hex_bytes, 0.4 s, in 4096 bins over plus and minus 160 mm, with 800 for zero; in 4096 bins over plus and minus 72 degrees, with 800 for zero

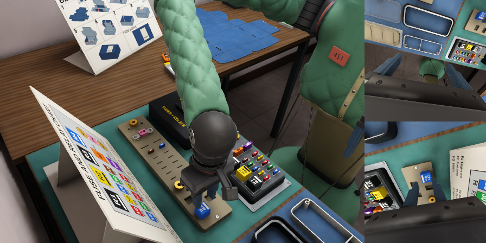R 70 607 404, 0 100 1, -80 1 -60, 33. L 356 407 329, 0 100 0, -62 0 79, 110. Camera 686, 2 68 74, 100 -3 0

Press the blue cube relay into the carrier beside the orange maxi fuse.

8188259B08008007FFB447FF7FC8008008007FF000
